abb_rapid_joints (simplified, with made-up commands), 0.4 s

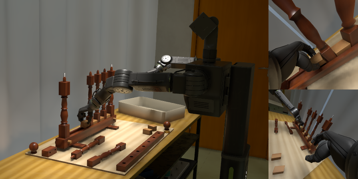R joints 105 83 -106 93 137 -55 -39, 493 -359 275, -1 40 -92, 77 59 25, 45, tips 13 11 105, 20 68 106, 5 68 106, -8 34 56, -18 33 50. L joints 89 11 -120 62 56 -39 81, 697 45 104, 12 -7 -99, -99 -1 -12, 26, tips 12 -19 104, 20 -57 105, 6 -57 105, -9 -36 47, -18 -36 42. Torso joints 746. Base. Camera -297 1685 658, 39 -90 -19, -91 -40 4
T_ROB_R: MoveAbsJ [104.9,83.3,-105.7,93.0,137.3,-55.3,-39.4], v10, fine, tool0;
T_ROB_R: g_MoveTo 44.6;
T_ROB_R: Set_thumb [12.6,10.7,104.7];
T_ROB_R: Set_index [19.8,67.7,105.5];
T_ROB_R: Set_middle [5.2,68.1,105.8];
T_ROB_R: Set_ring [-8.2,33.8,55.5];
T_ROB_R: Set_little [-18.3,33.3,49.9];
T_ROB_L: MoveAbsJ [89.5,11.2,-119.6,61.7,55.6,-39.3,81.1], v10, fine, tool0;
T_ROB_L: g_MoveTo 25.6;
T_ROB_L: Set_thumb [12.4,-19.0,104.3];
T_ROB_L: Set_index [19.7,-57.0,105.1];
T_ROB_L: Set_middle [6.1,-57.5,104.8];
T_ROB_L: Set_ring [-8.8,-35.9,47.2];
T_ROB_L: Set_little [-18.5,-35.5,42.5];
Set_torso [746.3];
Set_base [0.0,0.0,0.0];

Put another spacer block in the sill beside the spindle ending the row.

T_ROB_R: MoveAbsJ [104.8,83.3,-105.7,93.0,137.3,-55.3,-39.4], v10, fine, tool0;
T_ROB_R: Set_thumb [12.6,10.8,104.7];
T_ROB_R: Set_index [19.8,67.9,105.5];
T_ROB_R: Set_middle [5.2,68.2,105.8];
T_ROB_R: Set_ring [-8.2,33.9,54.9];
T_ROB_R: Set_little [-18.1,33.3,50.0];
T_ROB_L: MoveAbsJ [88.0,10.5,-118.5,59.5,58.1,-39.3,78.0], v30, fine, tool0;
T_ROB_L: g_MoveTo 10.9;
T_ROB_L: Set_thumb [13.0,-31.8,101.4];
T_ROB_L: Set_index [18.9,-50.8,103.5];
T_ROB_L: Set_middle [5.7,-51.5,102.9];
T_ROB_L: Set_ring [-9.0,-36.1,47.2];
T_ROB_L: Set_little [-18.2,-35.5,42.4];
Set_base [0.0,0.1,0.0];
